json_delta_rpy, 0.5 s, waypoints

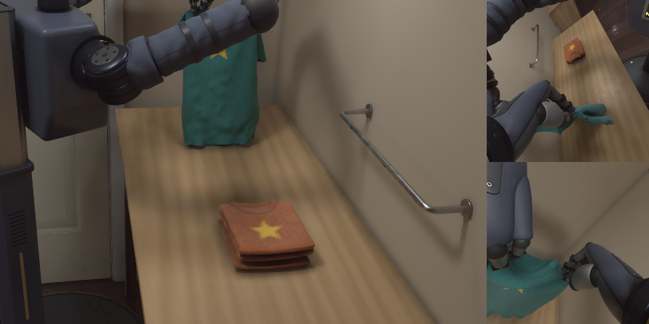R 626 -31 417, 9 17 -98, 71 68 18, 0, tips 15 41 124, 22 51 126, 4 50 126, -12 47 121, -28 49 109. L 489 43 417, 9 17 -98, 18 97 19, 0, tips 15 -37 125, 22 -50 126, 5 -51 126, -13 -47 121, -28 -49 110. Camera -617 -1355 864, 62 64 -46, 75 -66 7

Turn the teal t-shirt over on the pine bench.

{"right": {"position": {"x": 29.8, "y": 57.0, "z": 37.4}, "rotation": {"roll": 0.3, "pitch": -0.2, "yaw": -0.1}, "thumb": {"thumb_x": 6.6, "thumb_y": 41.9, "thumb_z": -26.0}, "index": {"index_x": -3.3, "index_y": -23.6, "index_z": -12.4}, "middle": {"middle_x": 1.6, "middle_y": -14.8, "middle_z": -8.9}, "ring": {"ring_x": 0.0, "ring_y": -0.2, "ring_z": -0.1}, "little": {"little_x": -0.2, "little_y": 0.4, "little_z": -0.1}}, "left": {"position": {"x": 29.8, "y": 56.5, "z": 36.7}, "rotation": {"roll": 0.4, "pitch": -0.2, "yaw": 0.1}, "thumb": {"thumb_x": 7.2, "thumb_y": -48.2, "thumb_z": -29.6}, "index": {"index_x": -3.8, "index_y": 26.5, "index_z": -14.3}, "middle": {"middle_x": -0.5, "middle_y": 13.5, "middle_z": -7.9}, "ring": {"ring_x": 0.0, "ring_y": 0.2, "ring_z": -0.1}, "little": {"little_x": 0.0, "little_y": -0.8, "little_z": 0.0}}}
